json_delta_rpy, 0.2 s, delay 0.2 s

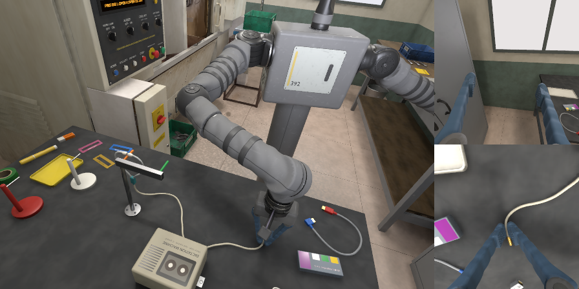R 594 -157 12, 0 0 -100, -26 -97 0, 4. L 394 526 502, 98 -11 -19, -15 -97 -18, 124. Camera 954 -309 612, -79 -1 -62, -8 99 7

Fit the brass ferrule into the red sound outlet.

{"right": {"position": {"x": -1.2, "y": -2.9, "z": 15.0}, "rotation": {"roll": -0.3, "pitch": -0.4, "yaw": 5.1}, "grip": 0.05}}
